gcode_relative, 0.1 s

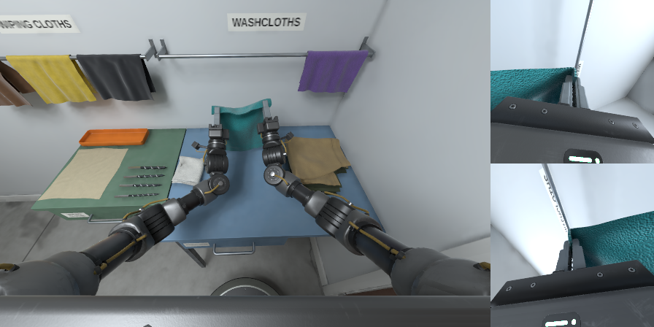R 745 -77 1098, 85 15 51, 51 9 -86, 4. L 719 108 1087, 86 1 51, -51 -5 86, 3. Base. Head 0 50. Camera 127 0 1487, 64 0 -77, 0 -100 0

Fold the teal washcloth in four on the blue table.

T1 G91 G1 X0.0 Y0.0 Z0.0 A0.0 B0.0 C0.0 S5.2
T2 G91 G1 X0.0 Y0.0 Z0.0 A0.0 B0.0 C0.0 S0.0
